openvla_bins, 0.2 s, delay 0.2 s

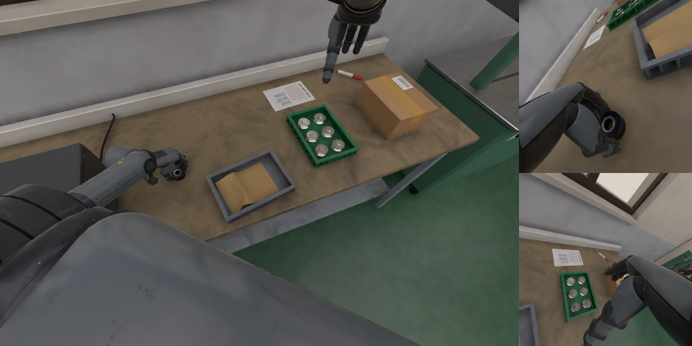R 159 -239 469, 0 51 86, 41 -78 47, 96, tips 17 -13 122, 29 106 123, 6 107 125, -18 107 121. L -307 -6 829, 0 51 86, -57 71 -42, 44, tips 17 -11 124, 26 -73 125, 6 -71 125, -15 -72 121. Camera 1546, 0 -51 -86

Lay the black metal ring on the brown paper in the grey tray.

128 128 128 128 128 128 255 128 128 128 128 128 128 128 128 128 128 128 128 128 128 128 128 128 128 108 128 128 128 128 128 128 128 130 128 128 131 128
